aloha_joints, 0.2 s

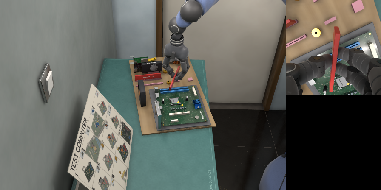R joints 130 19 -127 93 -65 37 -2, 818 -83 904, 0 2 -100, -95 30 0, 1, tips 0 -11 176, 15 12 177, -15 12 177. Torso joints 426. Base. Camera 830 1218 1939, 8 -74 -67, -100 -9 -3
[2.273, 0.327, -2.217, 1.621, -1.126, 0.639, -0.038, 0.00, 0.000, -0.011, 0.176, 0.015, 0.012, 0.177, -0.015, 0.012, 0.177, 0.426, 0.000, 0.000, 0.000]

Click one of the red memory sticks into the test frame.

[2.267, 0.326, -2.220, 1.610, -1.117, 0.653, -0.373, 0.00, 0.000, 0.013, 0.162, 0.015, -0.007, 0.168, -0.015, -0.007, 0.168, 0.426, 0.000, 0.000, 0.000]
